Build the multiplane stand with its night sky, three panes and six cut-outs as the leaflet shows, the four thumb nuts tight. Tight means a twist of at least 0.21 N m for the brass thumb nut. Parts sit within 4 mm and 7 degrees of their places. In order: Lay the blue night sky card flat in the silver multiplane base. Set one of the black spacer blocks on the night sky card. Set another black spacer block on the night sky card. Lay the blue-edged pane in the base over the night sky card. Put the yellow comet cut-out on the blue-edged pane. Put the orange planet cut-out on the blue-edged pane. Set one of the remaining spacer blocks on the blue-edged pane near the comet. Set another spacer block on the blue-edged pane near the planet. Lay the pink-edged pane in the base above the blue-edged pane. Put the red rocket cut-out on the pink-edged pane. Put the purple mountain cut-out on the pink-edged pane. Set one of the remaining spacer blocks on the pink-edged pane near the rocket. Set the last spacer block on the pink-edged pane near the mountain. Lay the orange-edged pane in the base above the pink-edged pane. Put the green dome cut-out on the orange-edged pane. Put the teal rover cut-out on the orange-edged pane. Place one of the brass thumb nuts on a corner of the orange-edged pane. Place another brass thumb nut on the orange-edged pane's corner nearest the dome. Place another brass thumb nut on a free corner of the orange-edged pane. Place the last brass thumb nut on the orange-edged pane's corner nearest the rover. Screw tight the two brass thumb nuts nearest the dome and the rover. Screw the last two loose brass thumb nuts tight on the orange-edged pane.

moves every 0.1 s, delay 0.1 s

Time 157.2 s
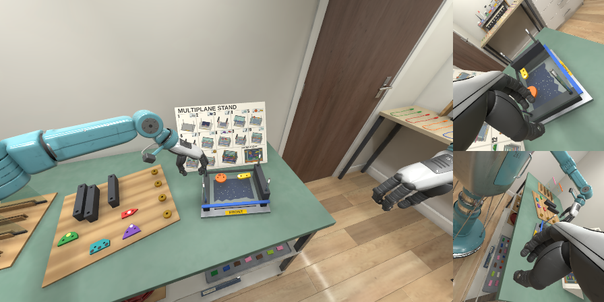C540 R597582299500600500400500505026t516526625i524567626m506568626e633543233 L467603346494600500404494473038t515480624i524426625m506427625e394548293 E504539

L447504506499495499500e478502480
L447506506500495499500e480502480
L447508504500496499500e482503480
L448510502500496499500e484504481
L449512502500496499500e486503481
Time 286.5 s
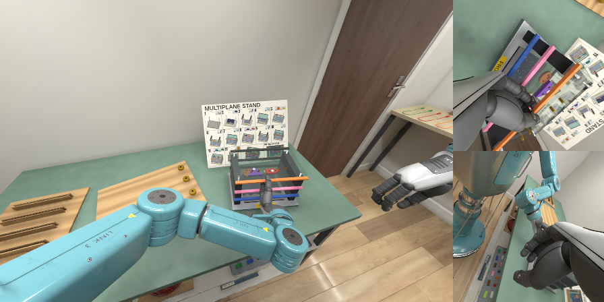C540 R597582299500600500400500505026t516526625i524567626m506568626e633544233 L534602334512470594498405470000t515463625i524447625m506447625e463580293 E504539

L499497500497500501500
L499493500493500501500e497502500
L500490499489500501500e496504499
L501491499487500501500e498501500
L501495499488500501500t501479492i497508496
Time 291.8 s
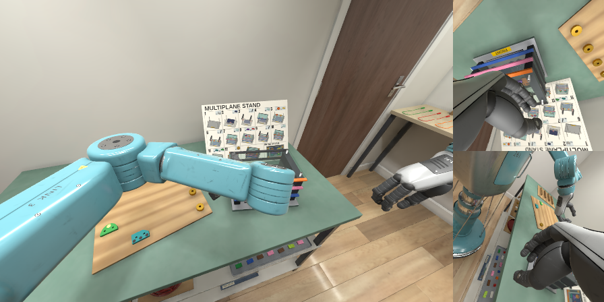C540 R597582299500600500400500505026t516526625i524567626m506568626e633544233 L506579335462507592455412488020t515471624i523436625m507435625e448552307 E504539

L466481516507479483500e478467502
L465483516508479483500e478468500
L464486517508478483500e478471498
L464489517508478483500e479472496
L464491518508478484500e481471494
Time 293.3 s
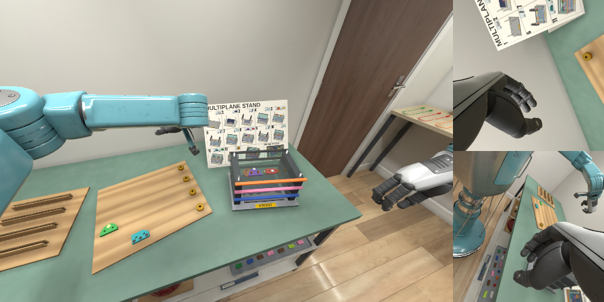C540 R597582299500600500400500505026t516526625i524567626m506568626e633544233 L446570361414550512479485403020t515471624i523436625m507435625e416532304 E504539

L473506505510479485500e487507496
L475506502510479485500e488505496
L477506500510479485500
L479505498510479485500
L481506496511479485500
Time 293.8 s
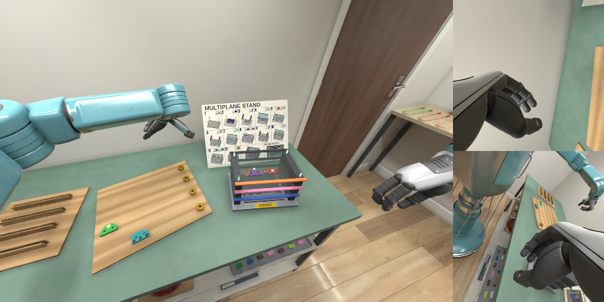C540 R597582299500600500400500505026t516526625i524567626m506568626e633544233 L432574363432572491518505402020t515471624i523436625m507435625e409536302 E504539

L482506494511479485500
L483507493511479484500e486501493
L485506494511479484500e485493491
L486506495511479485500e486493491
L486506495510479485500e486499491
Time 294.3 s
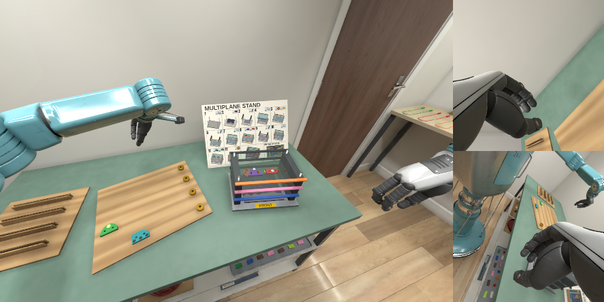C540 R597582299500600500400500505026t516526625i524567626m506568626e633544233 L424578360461591486557512419020t515471624i523436625m507435625e401538298 E504539

L487506496510479484500
L488506496511479484500
L489505497510481486500
L491504498508485489500
L494503499505490493500
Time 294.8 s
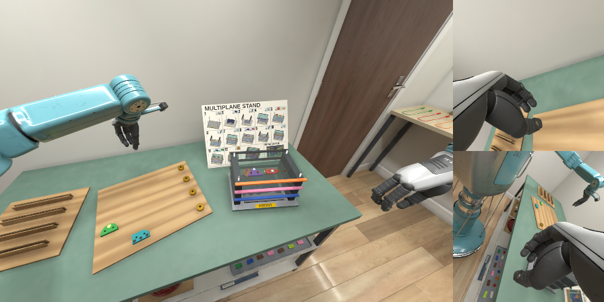C540 R597582299500600500400500505026t516526625i524567626m506568626e633544233 L418582358493600496585504448020t515471624i523436625m507435625e394540293 E504539

L498502499502495497500
hold
L500499500
hold
B501497502
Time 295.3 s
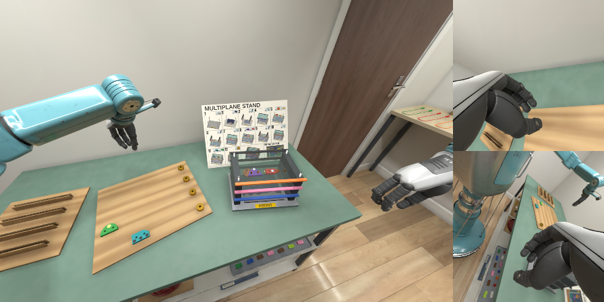C540 R597582299500600500400500505026t516526625i524567626m506568626e633544233 L417582358500600500590500457020t515471624i523436625m507435625e392542292 E504539

B502488508
B504477516
B506466524
B509456530
B511448536
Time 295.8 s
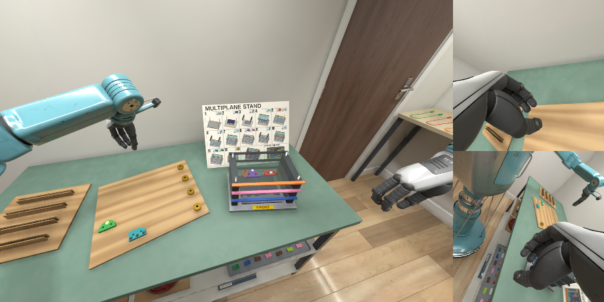C540 R597582299500600500400500505026t516526625i524567626m506568626e634544233 L417582358500600500590500457020t515471624i523436625m507435625e392542292 E504539

B512442540
B513439542
B513439543
B513441542
B512444540
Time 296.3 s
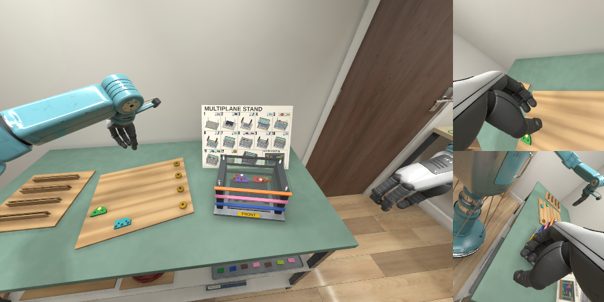C540 R597582299500600500400500505026t516526625i524567626m506568626e633544233 L417582358500600500590500457020t515471624i523436625m507435625e392542292 E504539

B510450535
B508459529
B506469522
B504479515
B502491507
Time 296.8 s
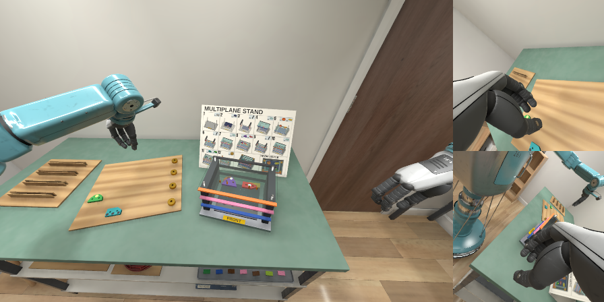C540 R597582299500600500400500505026t516526625i524567626m506568626e633544233 L417582358500600500590500457020t515471624i523436625m507435625e391542292 E504539

hold
hold
hold
hold
hold
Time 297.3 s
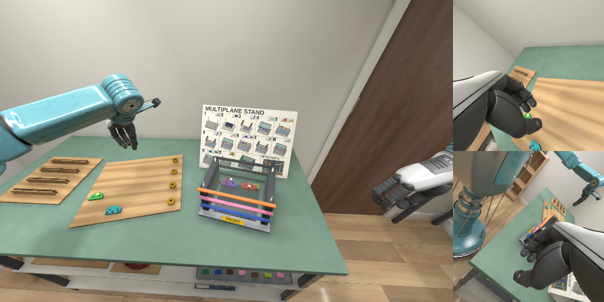C540 R597582299500600500400500505026t516526625i524567626m506568626e634544233 L417582358500600500590500457020t515471624i523436625m507435625e392542292 E504539

hold
hold
Lt500502501i500495502m500502499
Lt500513502i499483503m499513489
Lt500527502i497469502m499518473
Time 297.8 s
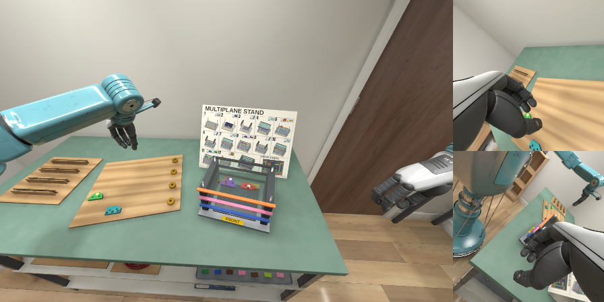C540 R597582299500600500400500505026t516526625i524567626m506568626e633544233 L417582358500600500590500457021t515472624i523435625m507436625e392542292 E504539

Lt501531500i494468498m499517460
Lt500528497i493476496m501507466
Lt500517496m501502479
Lm500501491
Lm500500496
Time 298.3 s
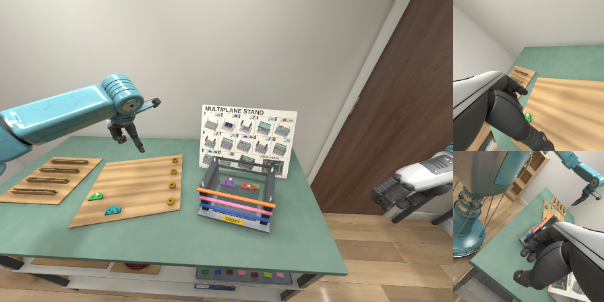C540 R597582299500600500400500505026t516526625i524567626m506568626e633544233 L417582358500600500590500457068t515509624i516396625m506456579e392542292 E504539

Lm500500498
hold
L498502499500501500500t500491502i499504501
L491509497500505500500t500486502i499510501
L484517495500509500500t501485499i500512500
L476524494500513500500t500488494i500509498
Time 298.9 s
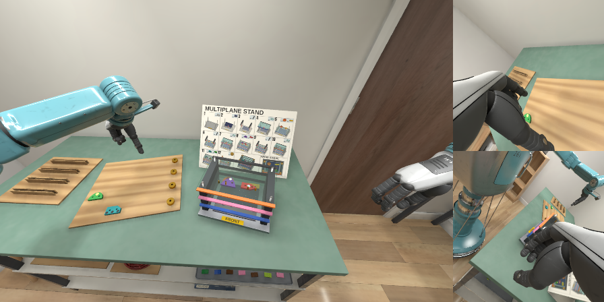C540 R597582299500600500400500505026t516526625i524567626m506568626e633544233 L415584357500600500589500454061t515505624i515401626m506456575e390542290 E504539

L471529492500516500500t500489488i500509491
L469531491500517500500t501489484i501512483
L468532491500518500500t501490488i501511485
L468533491500518500500t500495493i501507491
L468533491500518499500t500497498
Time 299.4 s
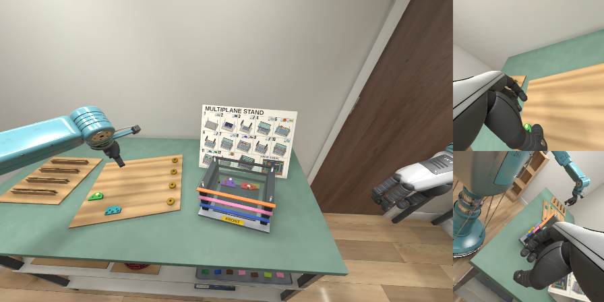C540 R597582299500600500400500505026t516526625i524567626m506568626e633544233 L400599354499600500572500430030t516484609i516422610m506456575e377547275 E504539

L468532491500518499500t500496499i500500499
L468532491501518500500t500494499i500502499m500500498
L468532491501518500500t500499500m500500499
L468532491500518499500t500499500i500504500m500500498
L469531491500517499500t500502500i500500501m500500501
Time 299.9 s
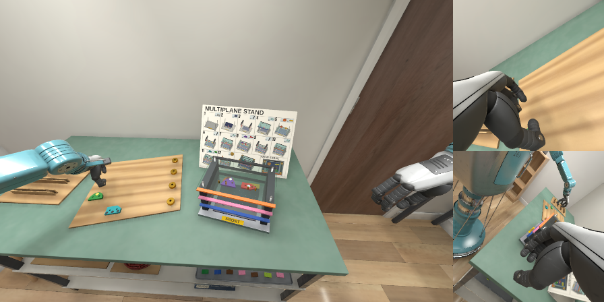C540 R597582299500600500400500505026t516526625i524567626m506568626e633544233 L383617349499600500544500410022t516478606i516426607m506456573e369549260 E504539

L471530492500516500500t500502500
L476525493501514500500i500498500
L482519495501511500500
L490509498
L497503499
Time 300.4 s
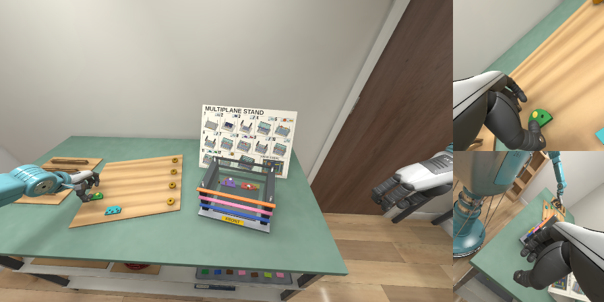C540 R597582299500600500400500505026t516526625i524567626m506568626e633544233 L369631345500600500518500402025t516481606i517426608m506456574e367551256 E504539

L500500500
hold
hold
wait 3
L499509500
L499518500
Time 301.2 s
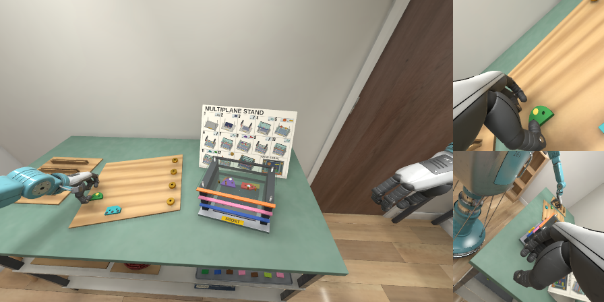C540 R597582299500600500400500505026t516526625i524567626m506568626e633544233 L368632345500600500517500401025t516481606i517425607m506456574e367551256 E504539

L500519500
L500514500e503502508
L500508500e502500505
hold
hold
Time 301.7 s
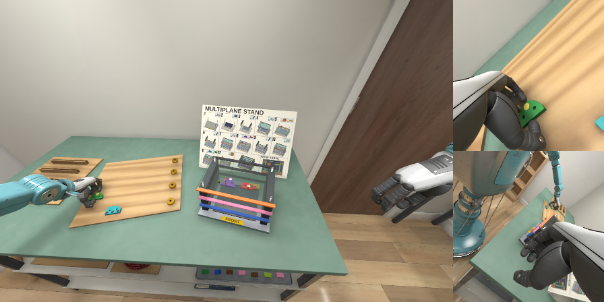C540 R597582299500600500400500505026t516526625i524567626m506568626e633544233 L367639345500600500517500401025t516481606i517426607m506456574e369553259 E504539

hold
Lt500495500i500504501
hold
Lt501496500
Li501505500
Lt501498500
Lt500502500i500500501
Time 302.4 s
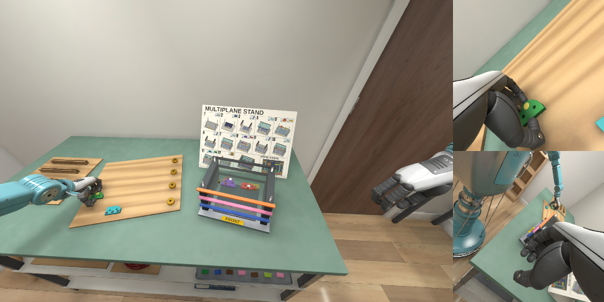C540 R597582299500600500400500505026t516526625i524567626m506568626e633544233 L368639345500600501517501401018t517476606i517430607m506456574e369553259 E504539

Lt500500499i500501500m500500499
Lt500497499i500503499m500500497
Lt500495499i500504499
Lm500500497
Lt501495499i501505499m500500497
